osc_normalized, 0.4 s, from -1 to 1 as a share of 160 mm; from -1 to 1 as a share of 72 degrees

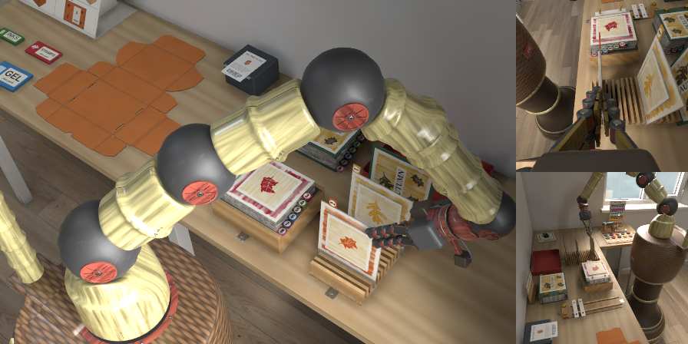R 471 -262 972, -5 70 -71, 100 -1 -9, 1. Base. Camera -253 -620 2075, 49 45 -75, 61 -79 -8

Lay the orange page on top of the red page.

[0.042, 0.100, 0.488, 0.121, -0.005, -0.011, 1.00, 0.000, 0.000, 0.000]
